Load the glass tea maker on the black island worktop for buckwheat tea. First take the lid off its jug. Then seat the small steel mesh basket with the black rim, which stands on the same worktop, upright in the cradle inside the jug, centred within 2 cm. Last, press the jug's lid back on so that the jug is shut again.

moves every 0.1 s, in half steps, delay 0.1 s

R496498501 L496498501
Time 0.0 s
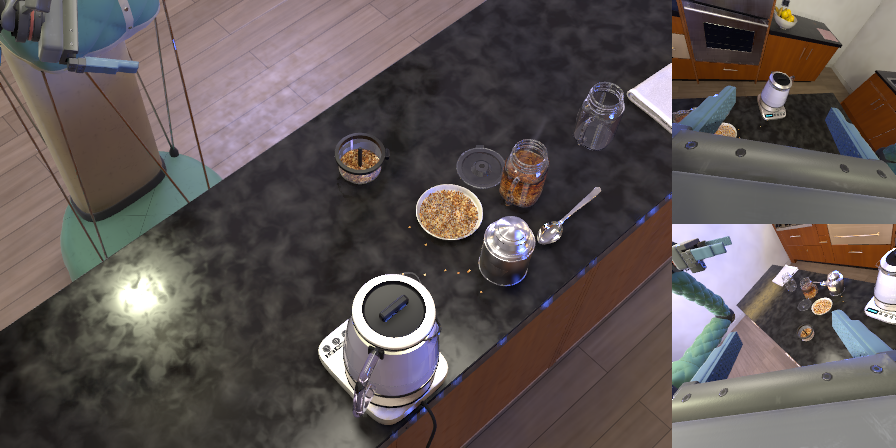C558 R423736483590538519508530405110e329822428 L501726518519537409404487474110e541801629

R505504494498502501500 L496496501
R520512481500506503500
R541524464499512506500
R558536447497518510500
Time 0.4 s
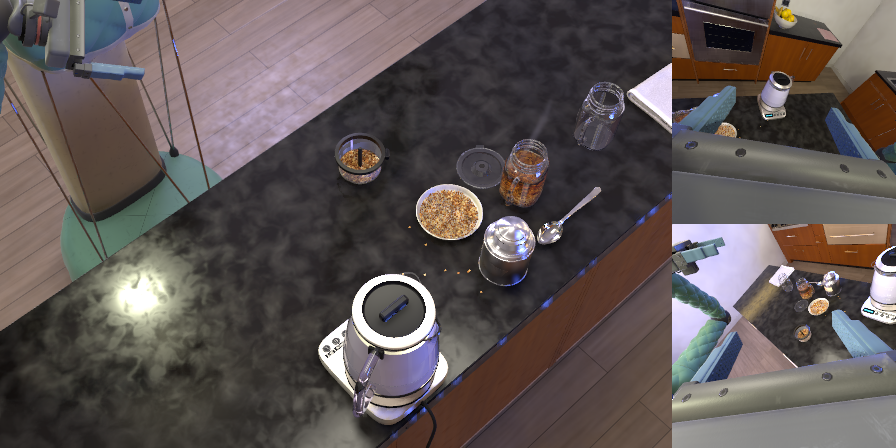C558 R426738480590540517504530405110e329823428 L501726518519537409404487474110e541801629

R570542436496520512500
R573542433496522512500e518508504
R575544432496522512500e523508505
R575546432496522512500e525504504
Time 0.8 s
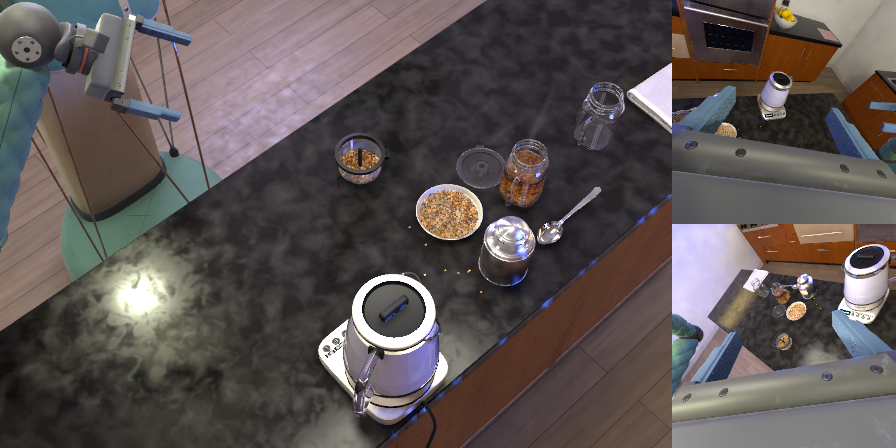C558 R442747466588548502488527405110e331823428 L501726518519537409404487474110e541801629

R573546433496522512500e527500503
R573544433496524512500e532498504
R573544433496524512500e535496504
R572544432496522512491e538496505
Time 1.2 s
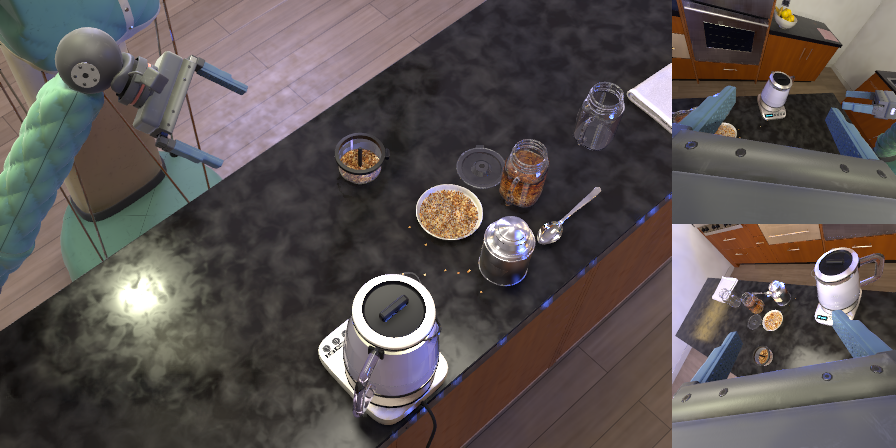C558 R459758451582556487470523408110e337822429 L501726518519537409404487474110e541801629

R570544433496522512500
R572544432495522511482
R572542432495522511500
R573544433496522512492
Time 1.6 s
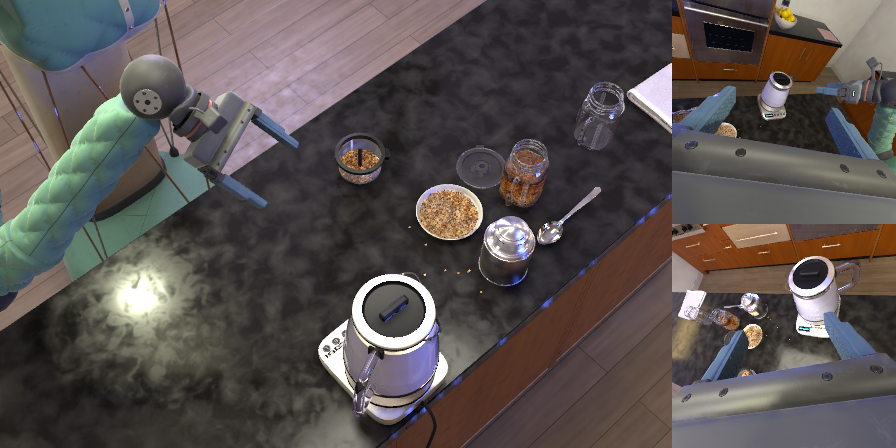C558 R475768436573563474454517413092e345820429 L501726518519537409404486474110e541801629

R571542435496522512500
R571542435496522512491
R571542435495524511500
R568540434495522511492e567484518
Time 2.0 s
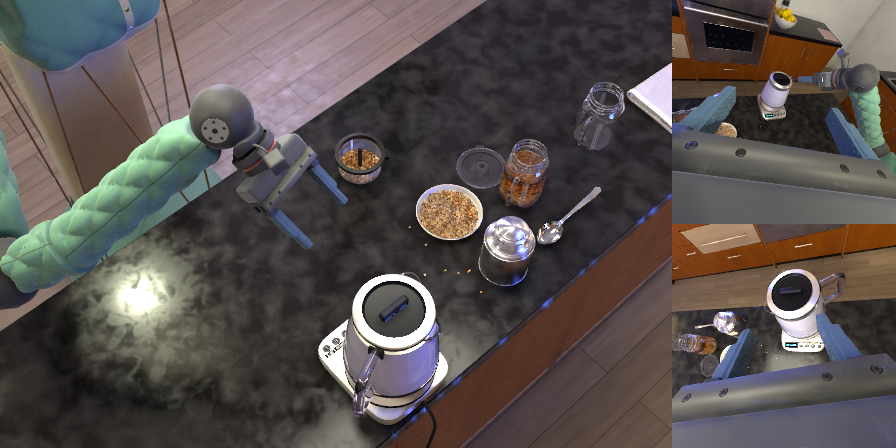C558 R492779422561569461439510422075e356816431 L501726518519537409404486474110e541801629

R567540435495522511500
R568538440495520511497e561458510
R554530452497516510500e546448502
R535518463497512507500e538462505
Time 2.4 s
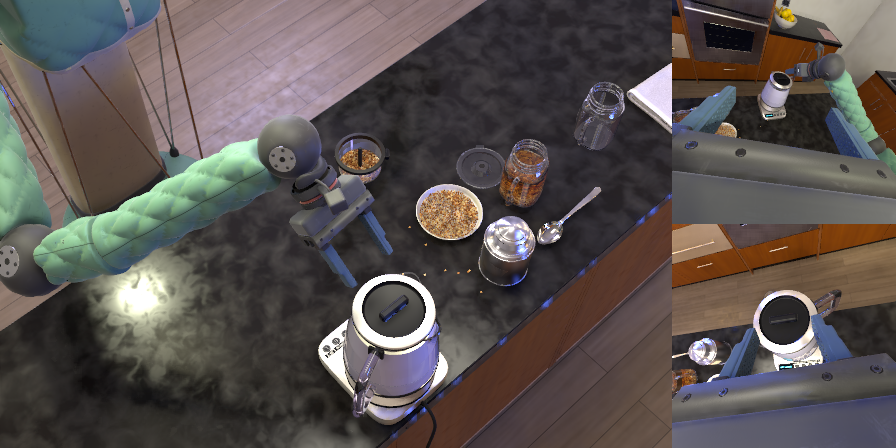C558 R507788409548572451427502432064e368810433 L501726518519537409404486474110e541801629

R518508480500508503500e529486509
hold
hold
hold
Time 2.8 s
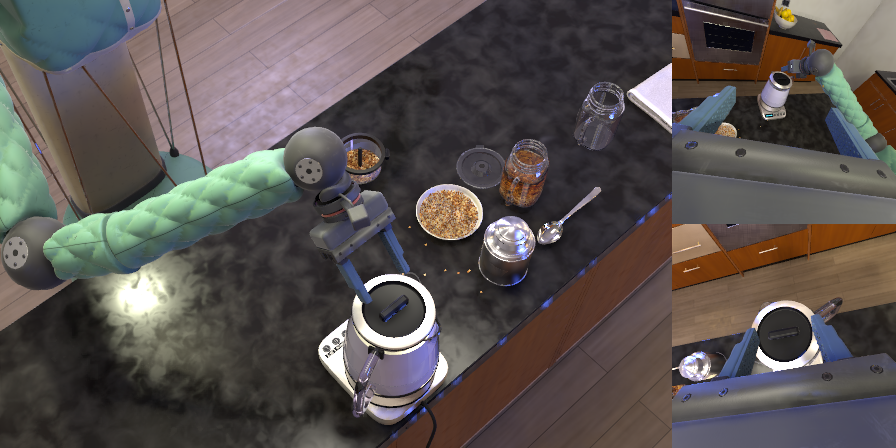C558 R511791405544573448424500435064e373805433 L501726518519537409404487474110e541801629

hold
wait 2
R494494499
R493492500
hold
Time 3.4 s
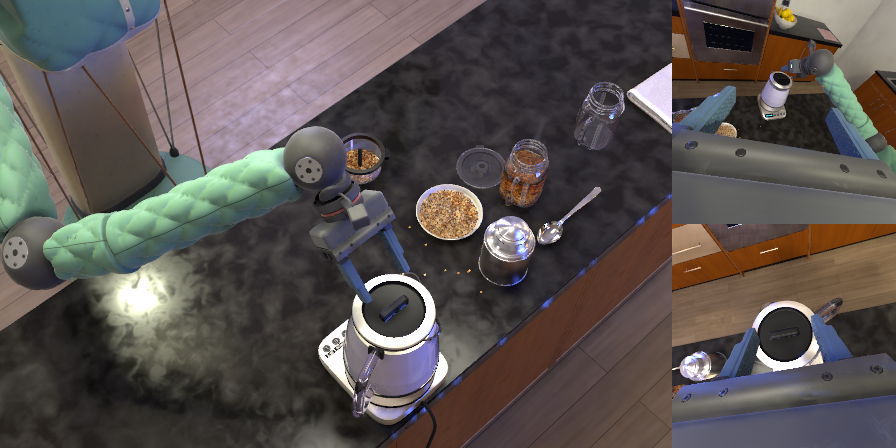C558 R511790405544573448424500435064e373805433 L501726518519537409404486474110e541801629

hold
hold
R502512499
R508528497
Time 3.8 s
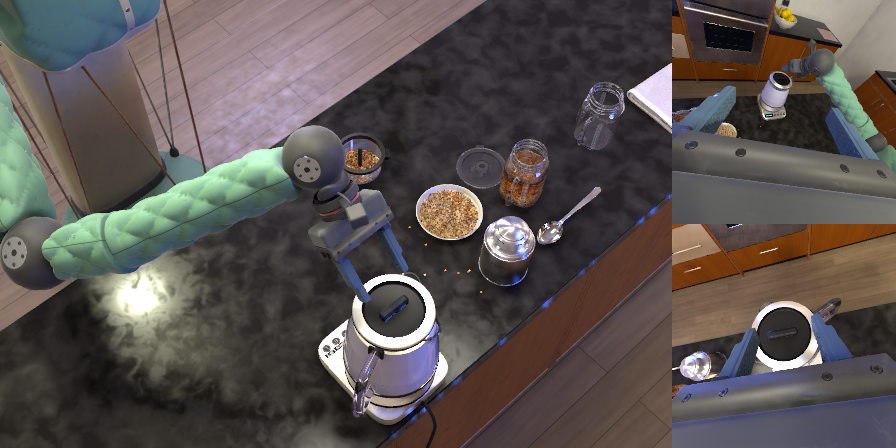C558 R511790405544573448424500435064e372805433 L501726518519537409404487474110e541801629

R514542495
R517550496e509510509
R512548496e500496500
R505536497e500496500
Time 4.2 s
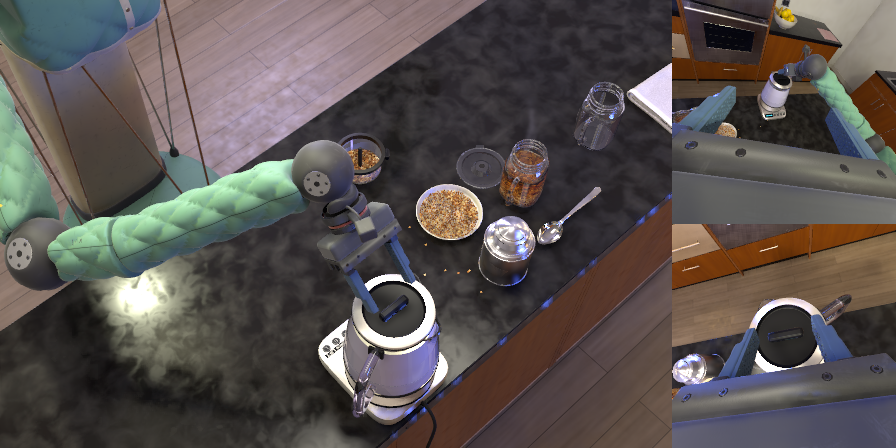C558 R514799404544573448424500435064e373807434 L501726518519537409404486474110e541801629

R499528498e505504504
R498522501
R497510502
hold
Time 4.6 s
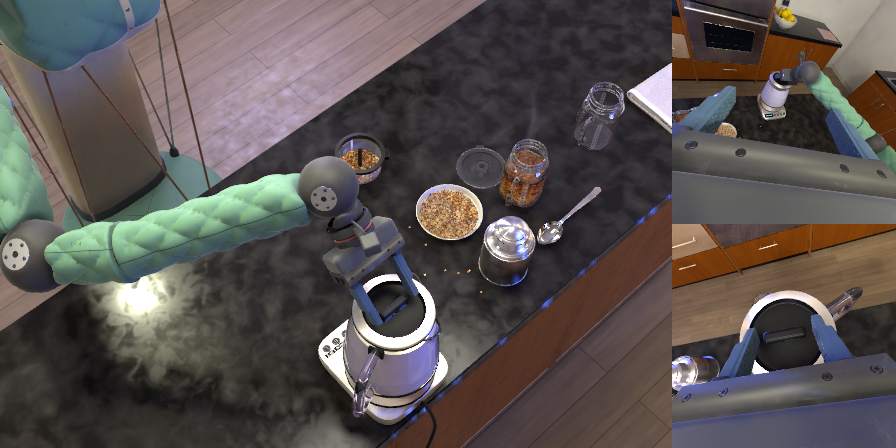C558 R515806403544573448424500435064e371807433 L501726518519537409404487474110e541801629

hold
R497496500500500500460
R497496500500500500460
R496496501499500498460
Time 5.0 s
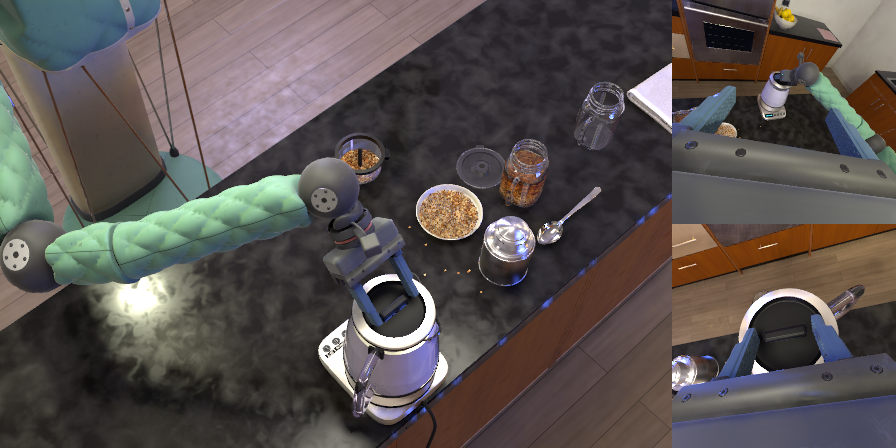C558 R515807403544573448424500435058e371808434 L501726518519537409404486474110e541801629

R496496501499500498490
R496496501500500500490
R496496501500500500490
hold
hold
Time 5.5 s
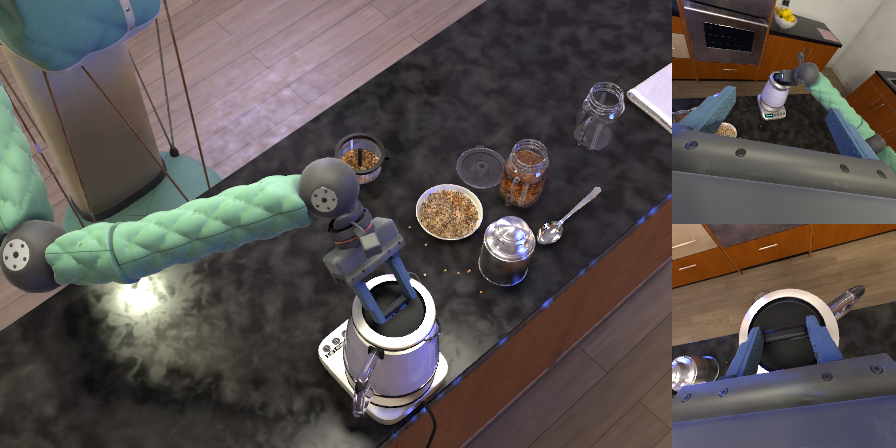C558 R515807403544573448424500435053e371808434 L501726518519537409404486474110e541801629

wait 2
R494496499498500504500
R493490497493500507500
R493470497488500514500
R493450497486500515500
R494460499490500510500
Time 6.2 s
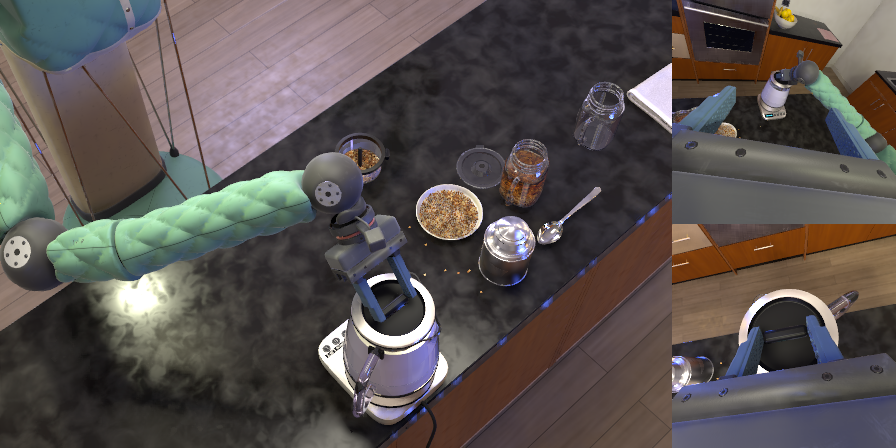C558 R515803403540573444424492435053e372805433 L501726518519537409404486474110e541801629

R496484501
hold
R496496501
R495496503502502499500
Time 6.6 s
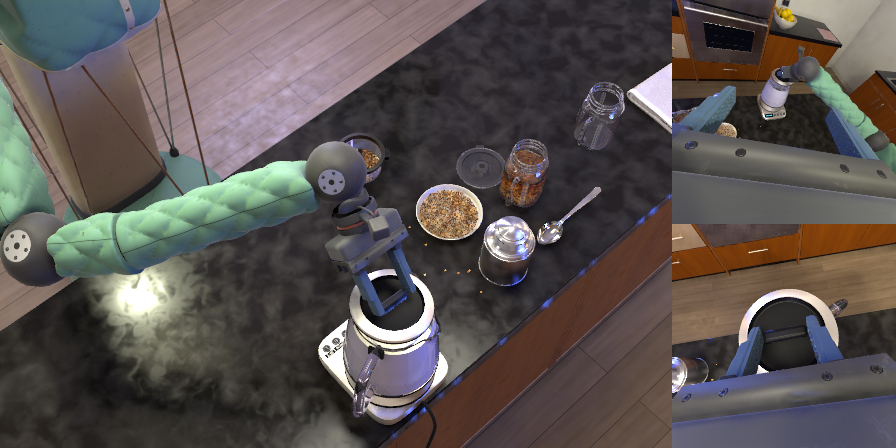C558 R515800403538572442425488435053e373801433 L501726518519537409404487474110e541801629

R487490519507502493500
R477486541512500486500
R462488564511498487500
R452496584507498493500
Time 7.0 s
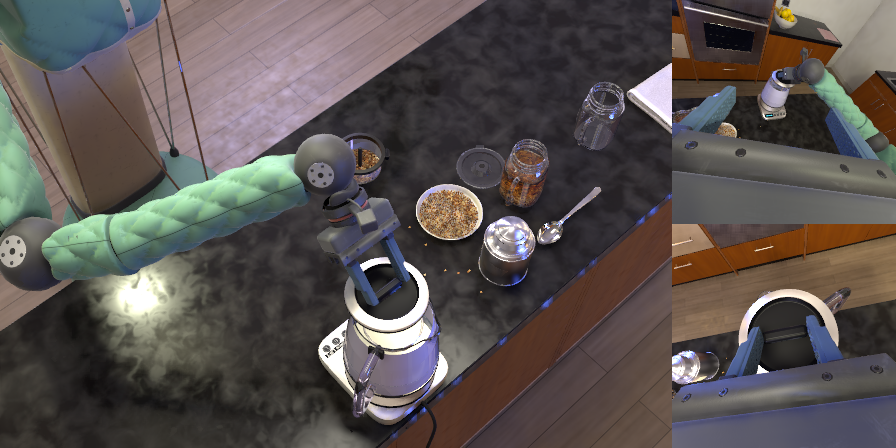C558 R512799409542573447424497435053e371803432 L501726518519537409404486474110e541801629

R446502593
R445510595502500499500e475518496
R445522595e470504489
R445530591e471506491
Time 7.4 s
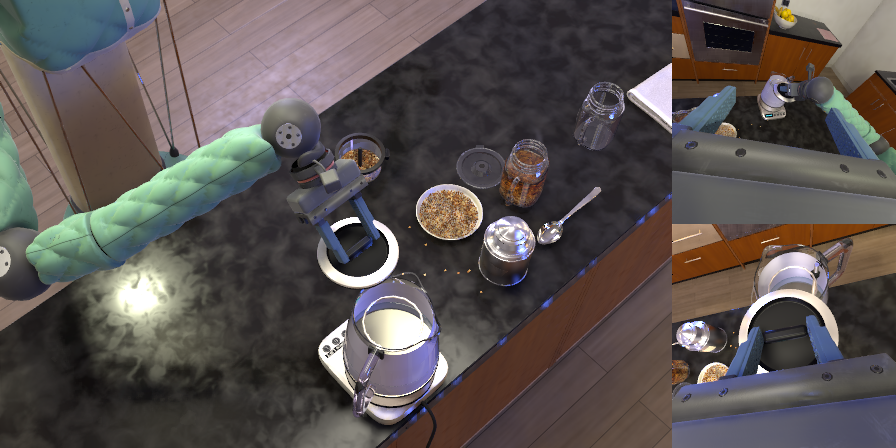C558 R501801429545573448424500435053e364809431 L501726518519537409404486474110e541801629

R447540587e473496490
R450552585e474506494
R451564579500498500500e478530503 L496496501
R458574572e480526502
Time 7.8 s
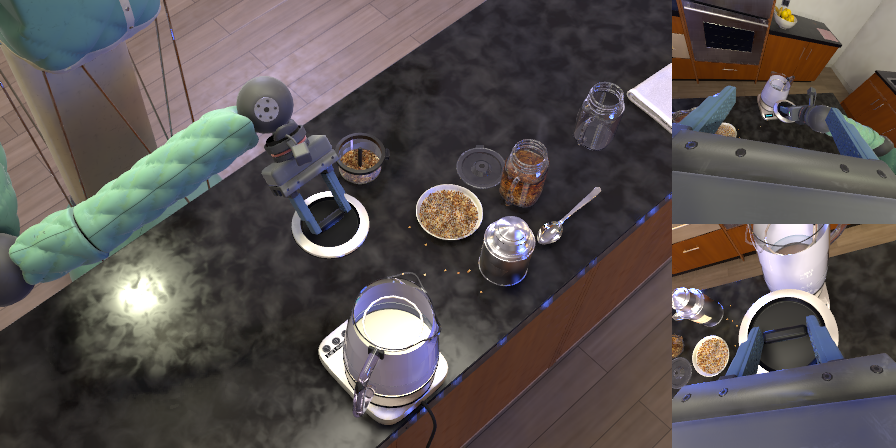C558 R490811447545573448424500435053e356809428 L501726518519537409404486474110e541801629

R462584561501498502500e479512498
R467588550e481524504
R471598543e480548514
R480598534500498500500e484554519
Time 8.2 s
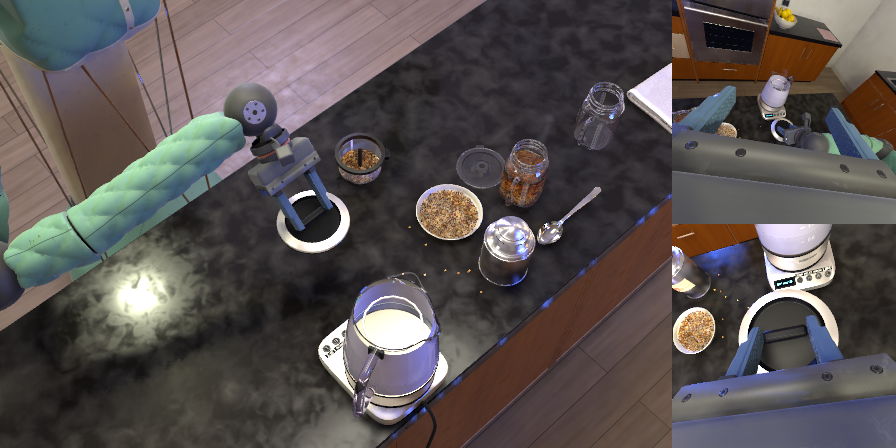C558 R483830460545573449425500434053e350814428 L501726518519537409404486474110e541801629

R485602523e484554519
R488602518e484552519
R491586511
R493566505
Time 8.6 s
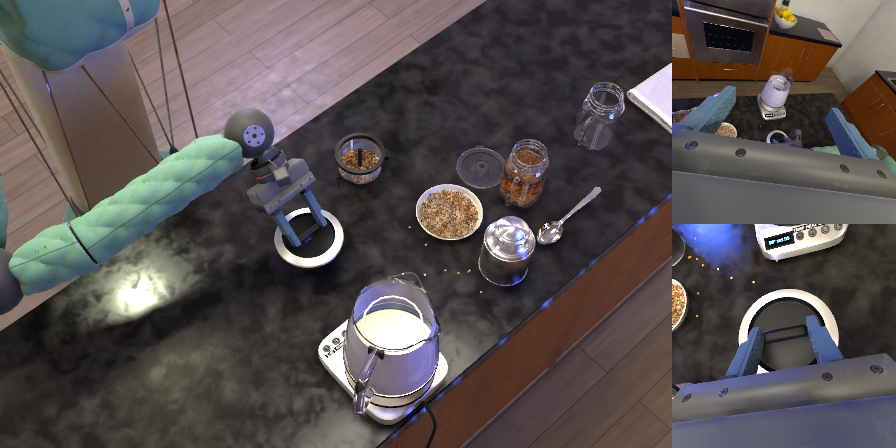C558 R480852465545573449425500433053e346826432 L501726518519537409404486474110e541801629

R496550501
R497532500500500500513
R497514500
hold
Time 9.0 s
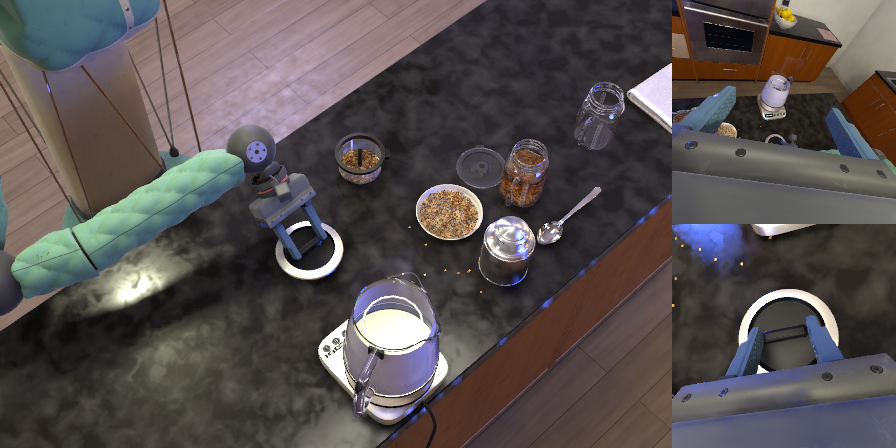C558 R480862465545573449425500433055e344831435 L501726518519537409404486474110e541801629

hold
hold
hold
R498478501
R499456506500498500500
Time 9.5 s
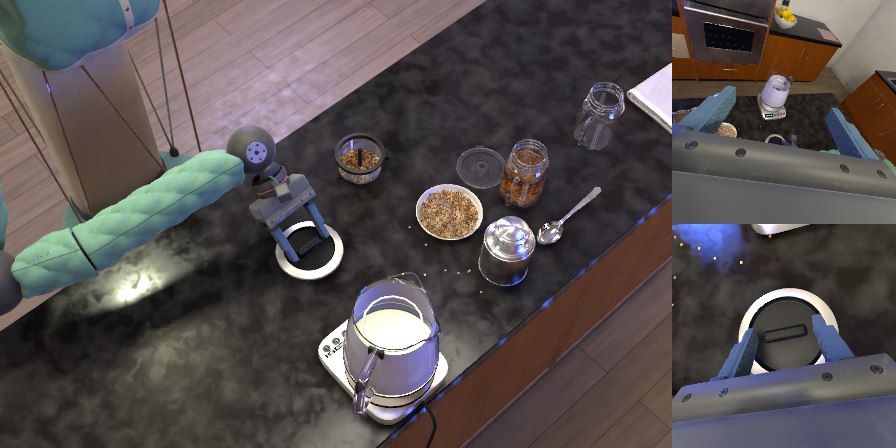C558 R480862465545573449425500433066e344831435 L501726518519537409404486474110e541801629

R508436521500492500500
R516428540500484500500e534468493
R526438567501474502500e544470496
R535452583502466503500e550478504
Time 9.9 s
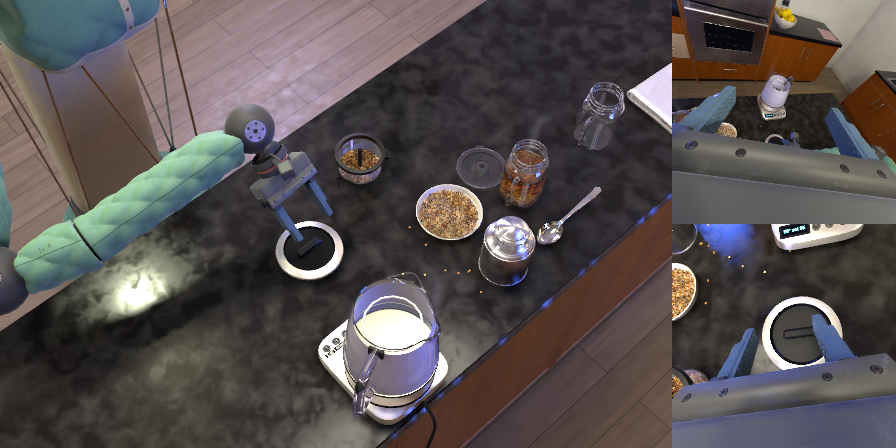C558 R483849471549573453431500427066e348827433 L501726518519537409404486474110e541801629

R539466593502464503500e553486509
R540470597501464502491e559486514
R539482600501464502500e556492517
R541488603501462502488
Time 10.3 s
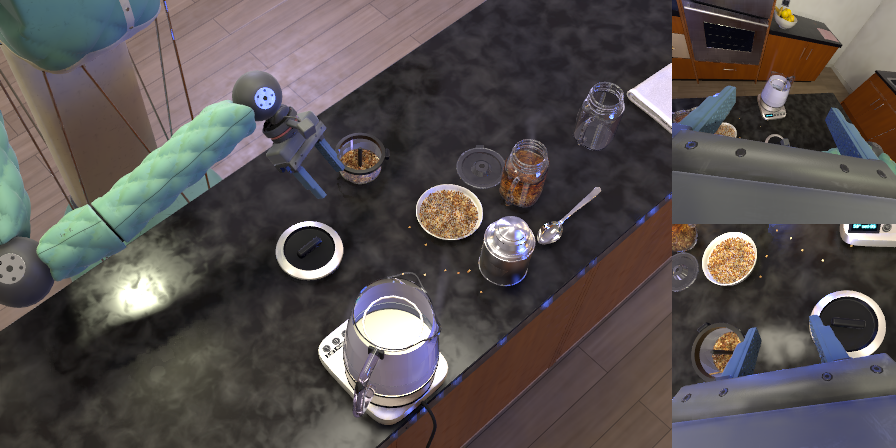C558 R492843491558575468453499412057e359822434 L501726518519537409404486474110e541801629

R538502598502466503500
R534510589504470502496
R526508567503476500500
R515504546500484500500
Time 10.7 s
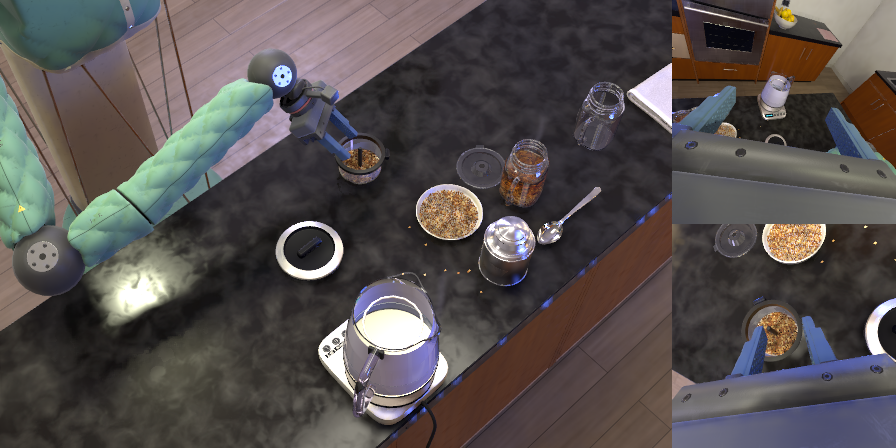C558 R501844512562577484476500403044e370822439 L501726518519537409404486474110e541801629

R505500521
R497498507502498499500
R496498501
hold
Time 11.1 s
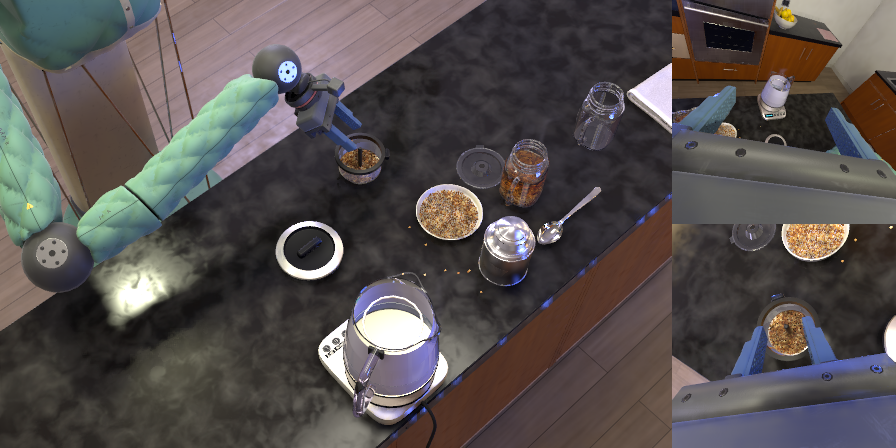C558 R502845516563577488481500402044e374823441 L501726518519537409404486474110e541801628

R500500500500500500497
R509514499
R517528496500500500496e509508509
R514534495
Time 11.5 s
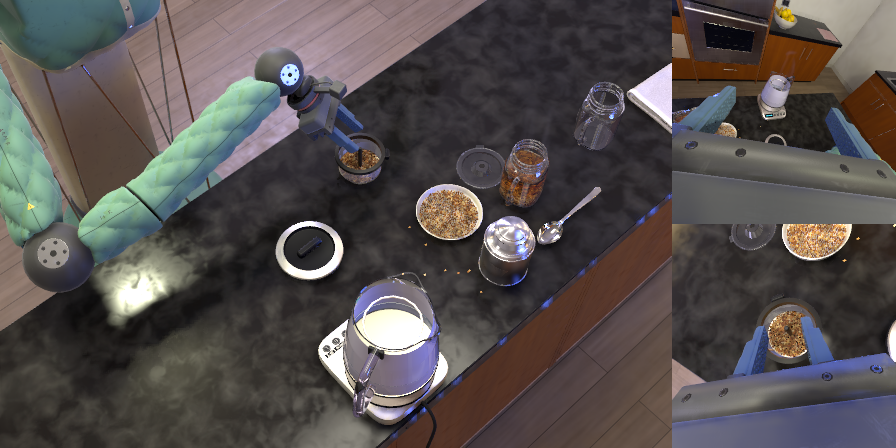C558 R504847515563577488481500402040e374824442 L501726518519537409404486474110e541801629

R508532497
R502530499
R499526498
R496516501
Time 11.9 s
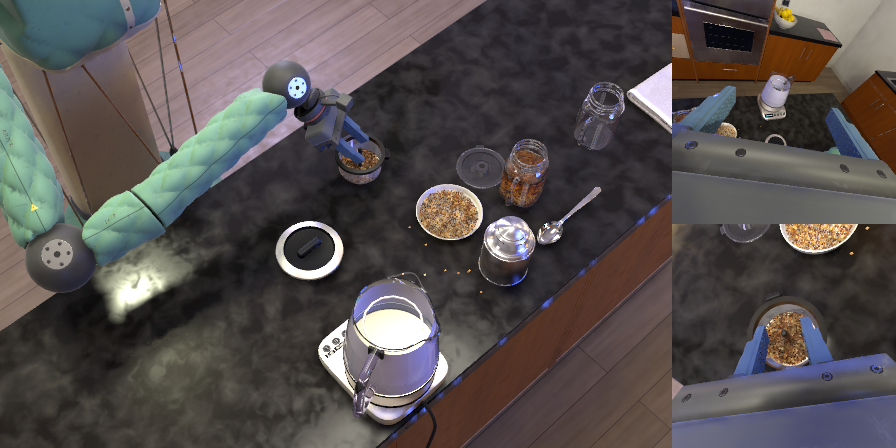C558 R506855515563577488481500402040e374826443 L501726518519537409404486474110e541801628

hold
hold
R497496500500500500460
hold
hold
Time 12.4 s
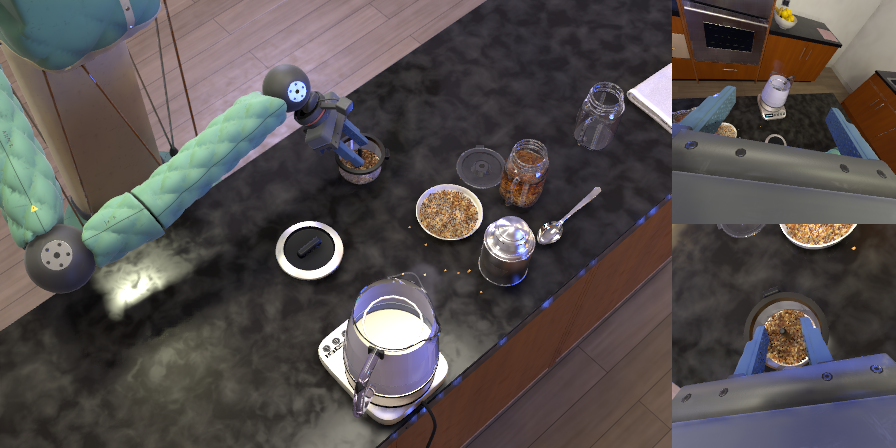C558 R506856515563577488481500402040e373828444 L501726518519537409404486474110e541801629

hold
hold
hold
hold
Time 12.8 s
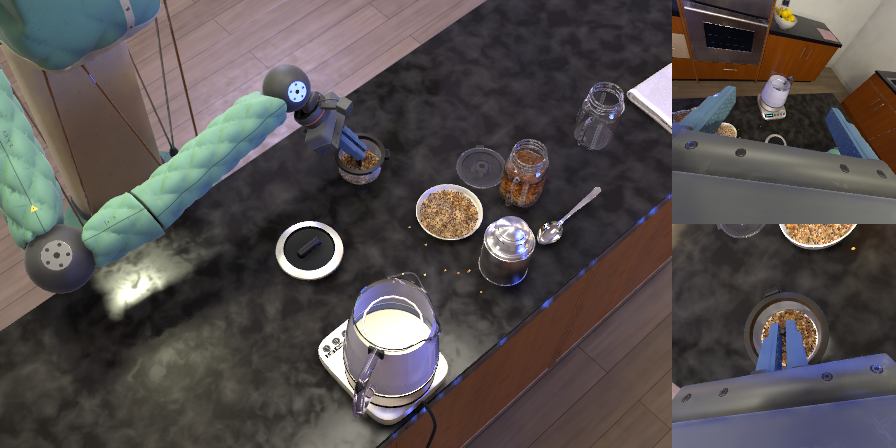C558 R506856515563577488481500402007e373828444 L501726518519537409404486474110e541801629

hold
R497476500
R497452495500502500500
R498428484500504500500e514464488
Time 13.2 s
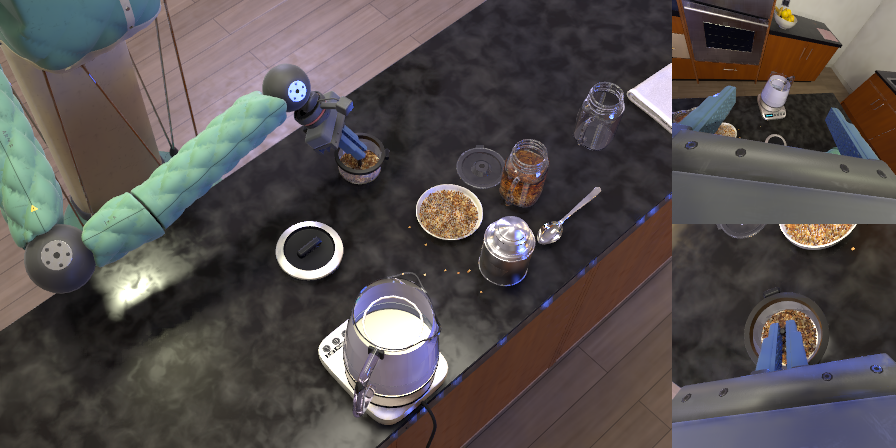C558 R506855514563577488481500402007e373827443 L501726518519537409404486474110e541801629

R499410471499506498500e513454484
R499402457499510498500e508448480
R498404445500512500500e502450479
R497410434500514500500e498454480
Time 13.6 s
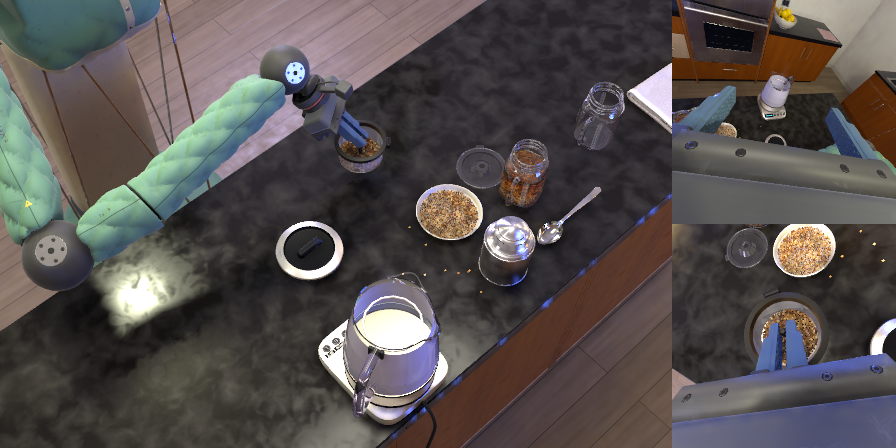C558 R506838508563576484476500403007e375818439 L501726518519537409404486474110e541801628

R498416425500516500500e495456479
R498424418500516500500e490458480
R499430415500516500500e486462480
R498434411499516498500
